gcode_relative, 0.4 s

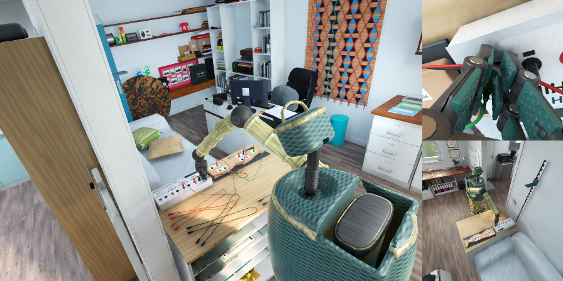R 907 -133 905, 17 -18 -97, 71 70 0, 11. Base. Camera -257 654 1954, 69 -54 -48, -66 -74 -13

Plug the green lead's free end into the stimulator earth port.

G91 G1 X0.0 Y0.0 Z0.0 A0.1 B-0.2 C0.0 S24.1
